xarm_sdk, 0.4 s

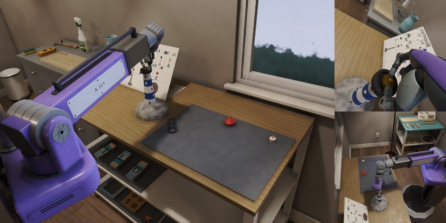R 601 355 1050, 0 0 -100, 16 99 0, 5, tips 17 28 105, 23 64 104, 7 32 73, -8 29 66, -17 31 57. Camera 23 -703 1565, 45 71 -54, 81 -58 -9
arm.set_servo_cartesian([601.1, 354.8, 1049.7, 179.8, -0.1, 170.9])
arm.set_gripper_position(46)
arm.move_thumb(16.7, 27.9, 105.4)
arm.move_index(23.2, 64.1, 104.3)
arm.move_middle(6.8, 31.8, 72.8)
arm.move_ring(-8.1, 28.5, 66.4)
arm.move_little(-16.8, 30.6, 57.4)

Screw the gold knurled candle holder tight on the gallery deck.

arm.set_servo_cartesian([598.6, 354.3, 1046.7, 180.3, 0.0, 149.5])
arm.set_gripper_position(0)
arm.move_thumb(19.8, 44.7, 95.4)
arm.move_index(21.5, 49.2, 96.4)
arm.move_middle(6.8, 31.8, 69.8)
arm.move_ring(-8.1, 28.5, 63.4)
arm.move_little(-16.4, 30.9, 57.9)
